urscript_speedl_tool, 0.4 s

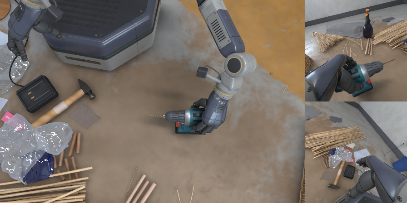R -295 632 333, 10 99 -6, -88 6 -48, 96, tips 15 -12 123, 21 106 124, 4 106 125, -13 107 122, -28 104 102. L 136 842 182, -42 91 2, 2 -1 100, 47, tips 15 -13 125, 21 -76 125, 4 -75 126, -12 -73 122, -28 -75 110. Camera 1038, 0 96 27, 100 0 0

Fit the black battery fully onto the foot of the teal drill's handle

speedl(in_tool([0.000, 0.000, 0.000, 0.00, 0.00, 0.00]), a=5) # right
rq_move(0) # right
set_thumb([0.000, 0.000, 0.000]) # right
set_index([0.000, 0.000, 0.000]) # right
set_middle([0.000, 0.000, 0.000]) # right
set_ring([0.000, 0.000, 0.000]) # right
set_little([0.000, 0.000, 0.000]) # right
speedl(in_tool([0.128, -0.113, 0.058, 0.30, 0.01, -0.65]), a=5) # left
rq_move(169) # left
set_thumb([0.000, 0.000, 0.000]) # left
set_index([0.000, 0.000, 0.000]) # left
set_middle([0.000, 0.000, 0.000]) # left
set_ring([0.000, 0.000, 0.000]) # left
set_little([0.000, 0.000, 0.000]) # left
